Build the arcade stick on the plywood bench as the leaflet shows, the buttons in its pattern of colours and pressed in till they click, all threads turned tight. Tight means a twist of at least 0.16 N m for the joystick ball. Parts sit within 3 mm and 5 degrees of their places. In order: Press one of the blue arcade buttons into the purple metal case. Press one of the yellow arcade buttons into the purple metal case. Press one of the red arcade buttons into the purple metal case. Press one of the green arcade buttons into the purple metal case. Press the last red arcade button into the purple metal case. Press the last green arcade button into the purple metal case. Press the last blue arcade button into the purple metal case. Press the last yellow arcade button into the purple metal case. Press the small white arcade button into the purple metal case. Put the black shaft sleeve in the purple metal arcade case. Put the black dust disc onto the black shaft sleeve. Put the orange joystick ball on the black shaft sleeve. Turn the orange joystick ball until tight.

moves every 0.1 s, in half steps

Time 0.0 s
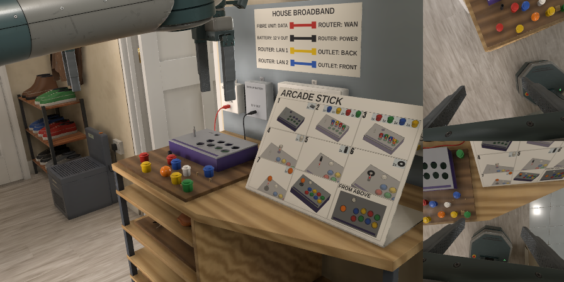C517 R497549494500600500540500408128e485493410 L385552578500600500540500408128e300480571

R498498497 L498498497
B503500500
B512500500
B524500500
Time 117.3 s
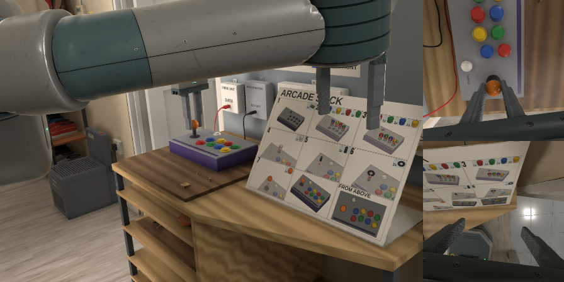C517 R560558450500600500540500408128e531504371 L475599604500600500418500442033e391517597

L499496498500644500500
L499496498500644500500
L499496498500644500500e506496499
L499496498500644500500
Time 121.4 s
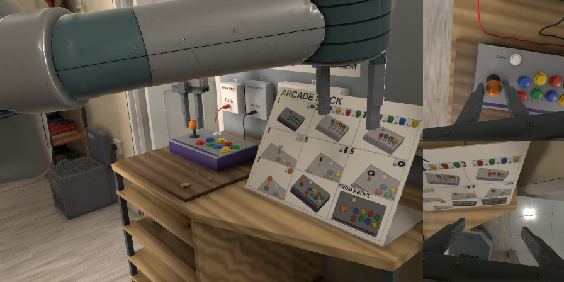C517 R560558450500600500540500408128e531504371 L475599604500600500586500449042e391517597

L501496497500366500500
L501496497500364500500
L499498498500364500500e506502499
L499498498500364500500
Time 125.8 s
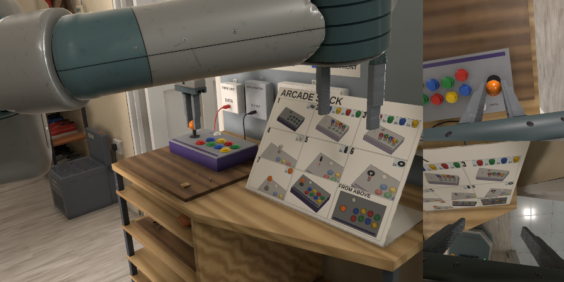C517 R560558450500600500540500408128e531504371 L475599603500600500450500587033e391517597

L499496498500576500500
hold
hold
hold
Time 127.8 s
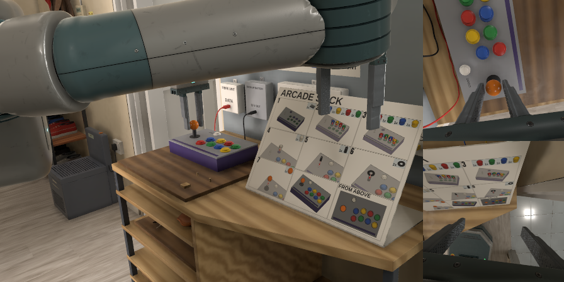C517 R560558450500600500540500408128e531504371 L475599604500600500422500437041e391517597

L498498497500358500500e506500499
L498498497500356500500
L499498498500356500500
L499498498500356500500e511502498
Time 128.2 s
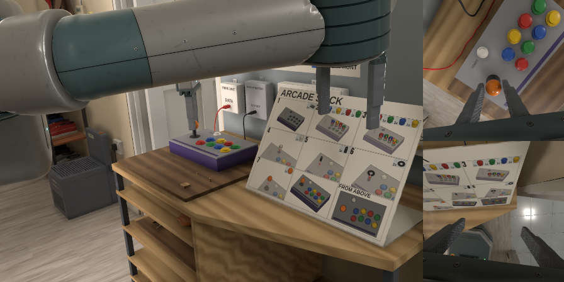C517 R560558450500600500540500408128e531504371 L475599604500600500494500400041e391517597

L499496498500358500500
L501496497500358500500
L498498497500356500500e506500499
L498498497500356500500
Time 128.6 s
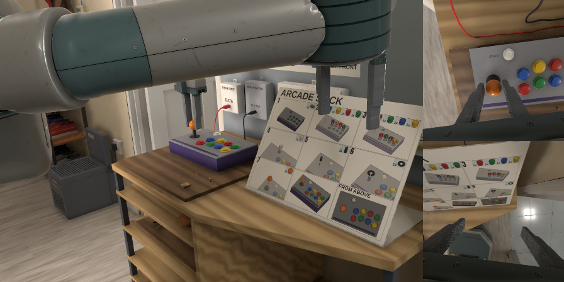C517 R560558450500600500540500408128e531504371 L475599604500600500569500428041e391517597

L499496498500356500500
L499496498500358500500e506502499
L499496498499358498500
L500498496499356498500
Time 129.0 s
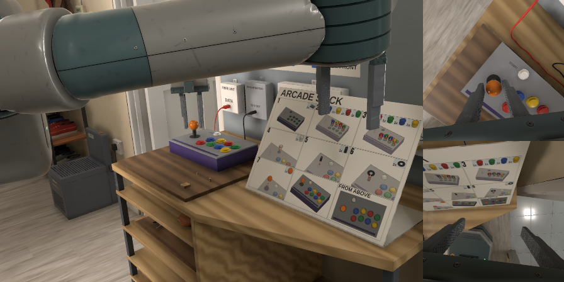C517 R560558450500600500540500408128e531504371 L475599604500600500600500502041e391517597

L498498497500356500500e509498499
L498498497500356500500
L499496498500358500500
L499496498500364500500
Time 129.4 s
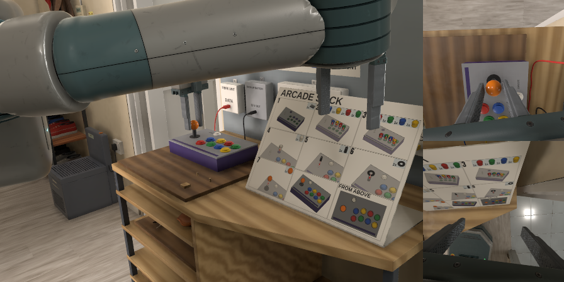C517 R560558450500600500540500408128e531504371 L475599604500600500565500576041e391517597

L499496498500402500500
hold
hold
L500498496500496500460
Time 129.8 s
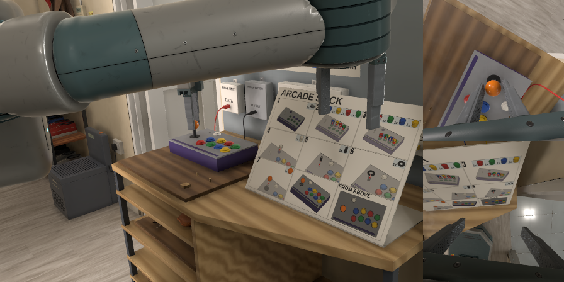C517 R560558450500600500540500408128e531504371 L475599604500600500528500596041e391518597

hold
hold
hold
L499498498502508499500
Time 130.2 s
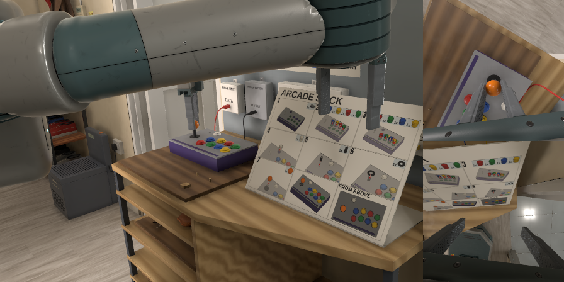C517 R560558450500600500540500408128e531504371 L475599604500600500528500596033e391518597

L499498498502546499500e509492499
L499498498502590499500
L499498498502624499500
L499498498502638499500
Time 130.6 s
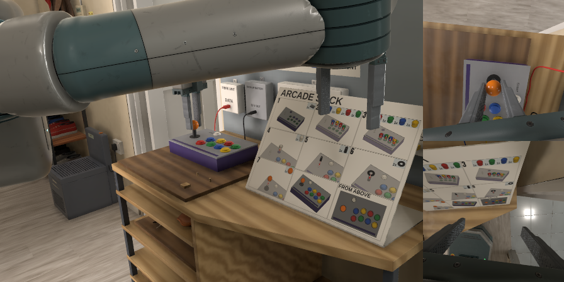C517 R560558450500600500540500408128e531504371 L475599604500600500571500570033e391517597

L499498498502642499500
L498496497502642499500e509500499
L498496497502642499500
L498496497500644500500
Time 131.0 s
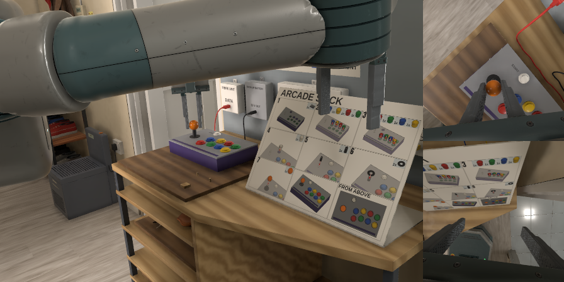C517 R560558450500600500540500408128e531504371 L475599604500600500600500496033e391517597

L498496497500644500500e506498499
L498496497499644498500
L498496497499644498500
L498496497500644500500
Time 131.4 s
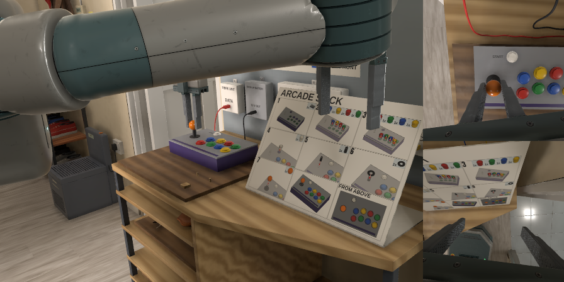C517 R560558450500600500540500408128e531504371 L475599604500600500564500423033e391517597

L498496497500642500500e509498499
L498496497500642500500
L498496497500642500500
L498496497500644500500
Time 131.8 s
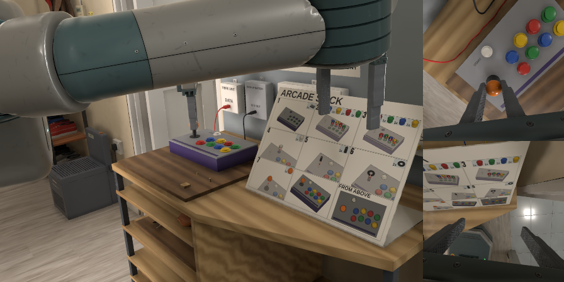C517 R560558450500600500540500408128e531504371 L475599604500600500487500401033e391517597

L498496497500644500500e506500499
L496496498500644500500
L496496498500644500500
L497496499500644500500e509496499
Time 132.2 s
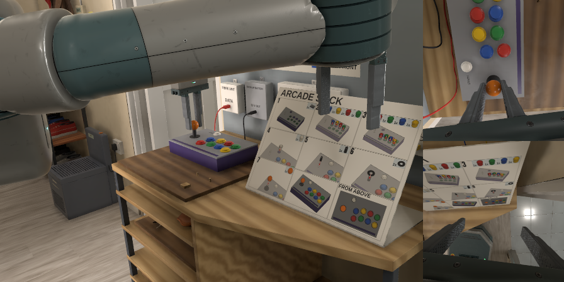C517 R560558450500600500540500408128e531504371 L475599603500600500418500443033e391517597

L497496499500644500500
L499496498500644500500
L499496498500642500500
L499496498500642500500e511500498
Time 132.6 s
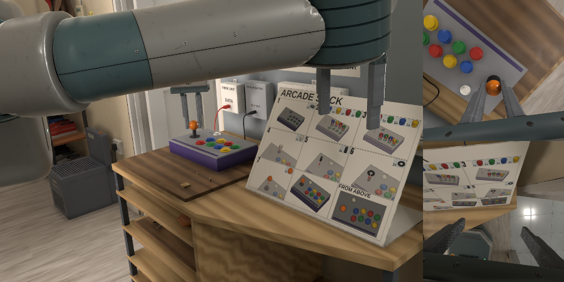C517 R560558450500600500540500408128e531504371 L475599603500600500402500522033e391517597

L499496498500644500500
L499496498500644500500
L499496498502644499500
L499496498502638499500e509496499
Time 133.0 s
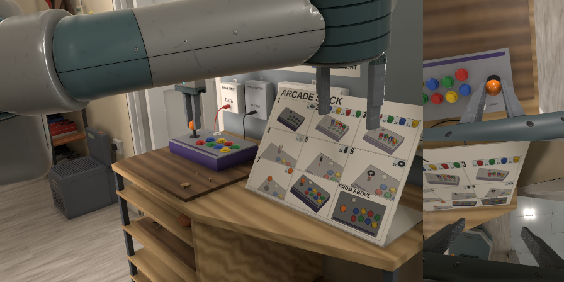C517 R560558450500600500540500408128e531504371 L475599604500600500449500586034e391517597

L498496497500600500500
L496496498500556500500
hold
L499496498
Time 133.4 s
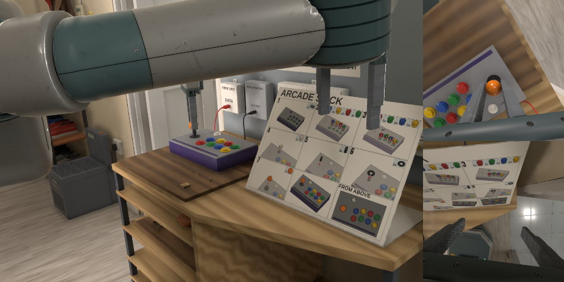C517 R560558450500600500540500408128e531504371 L475599604500600500480500598034e391516597

hold
hold
L499496498500502500510
L499496498500502500509
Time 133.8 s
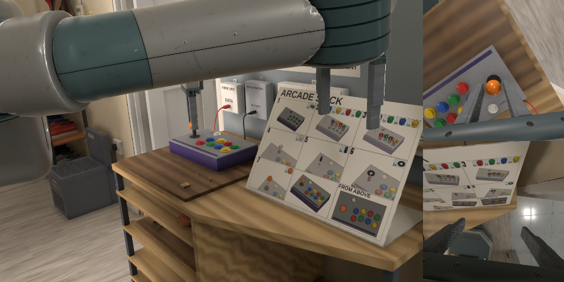C517 R560558450500600500540500408128e531504371 L475599604500600500481501598043e391516597

hold
hold
L498484497
L498460497
L495428496502492499540
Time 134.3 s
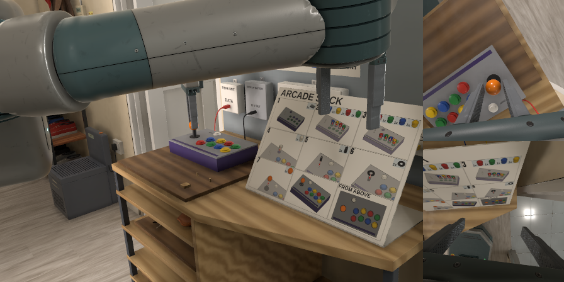C517 R560558450500600500540500408128e531504371 L475597604500600499481501598042e391516597

L486402496500480500540
L466392494500468500540
L439396491500460500540
L412414488501458502528
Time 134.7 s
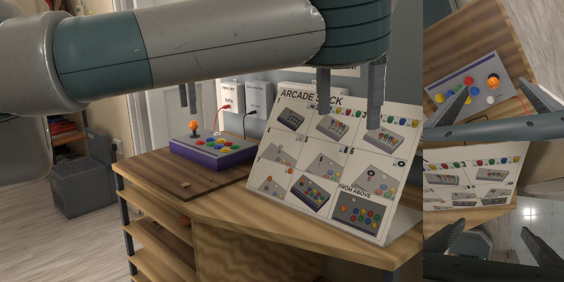C517 R560558450500600500540500408128e531504371 L471581603501600500467500594123e385511598

L393436486501458502500
L392456484499458503500e407490498
L404474486498458501500
L433484488498466501500
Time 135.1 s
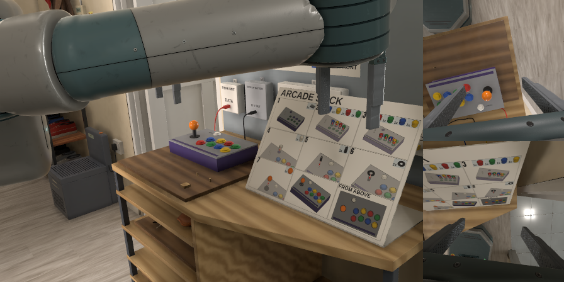C517 R560558450500600500540500408128e531504371 L454572601501600501445500583128e368509598

L461494492
hold
hold
hold
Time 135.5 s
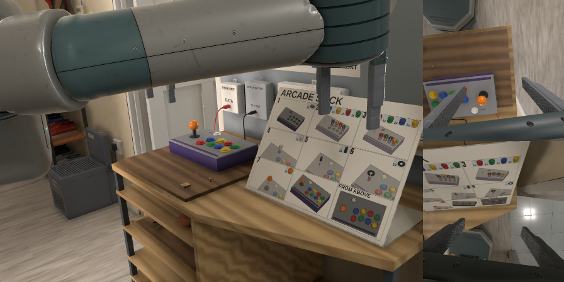C517 R560558450500600500540500408128e531504371 L449572601500600500438500578128e364509597

hold
hold
hold
hold
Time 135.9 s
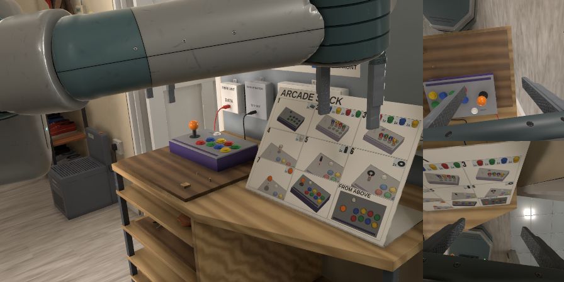C517 R560558450500600500540500408128e531504371 L449572601500600500438500578128e364509597

hold
hold
hold
hold
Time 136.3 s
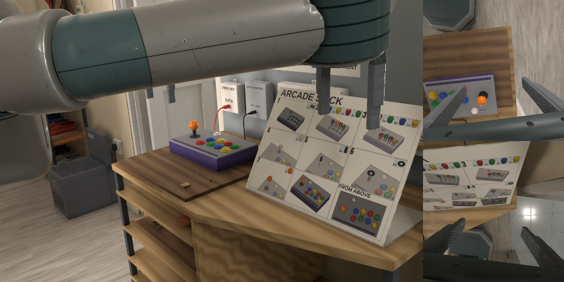C517 R560558450500600500540500408128e531504371 L449572601500600500438500578128e364509597

done
